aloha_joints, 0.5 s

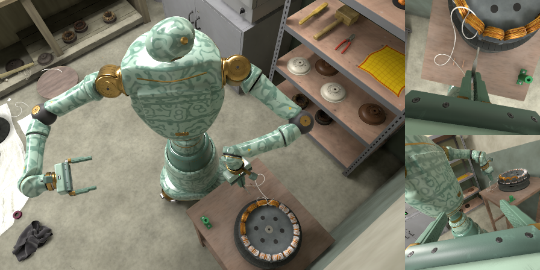R joints 24 72 -24 86 -71 122 -131, 351 -345 319, -23 96 -18, 97 20 -13, 110. L joints 68 52 -86 127 91 -115 -33, 380 239 155, 19 20 -96, 55 -83 -6, 7. Torso joints 403. Base. Camera 809 109 1380, -48 -1 -88, 6 100 -5
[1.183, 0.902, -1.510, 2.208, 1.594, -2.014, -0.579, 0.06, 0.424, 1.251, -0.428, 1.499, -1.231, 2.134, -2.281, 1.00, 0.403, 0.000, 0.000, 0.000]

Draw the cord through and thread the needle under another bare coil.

[1.130, 0.806, -1.509, 2.078, 1.465, -1.945, -0.628, 0.00, 0.424, 1.251, -0.428, 1.498, -1.231, 2.134, -2.282, 1.00, 0.403, 0.000, 0.000, 0.000]
